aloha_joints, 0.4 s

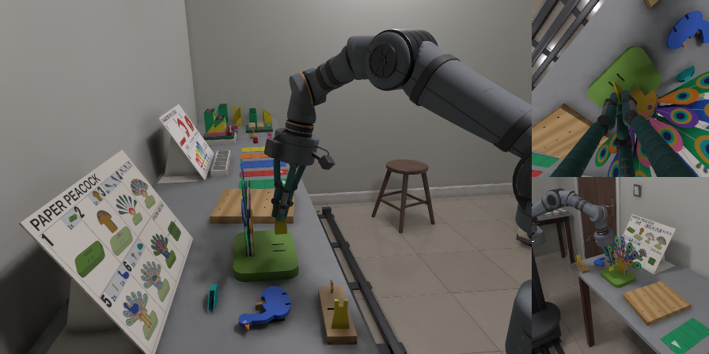R joints -35 3 55 58 -7 72 -84, 592 420 113, -1 23 -97, -100 -2 1, 9. Torso joints 724. Base. Camera -201 463 476, 95 -2 -32, -3 -100 -4
[-0.615, 0.044, 0.957, 1.010, -0.120, 1.258, -1.464, 0.07, 0.724, 0.000, 0.000, 0.000]

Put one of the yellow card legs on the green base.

[-0.593, 0.028, 1.098, 0.811, -0.137, 1.313, -1.484, 0.06, 0.724, 0.000, 0.000, 0.000]
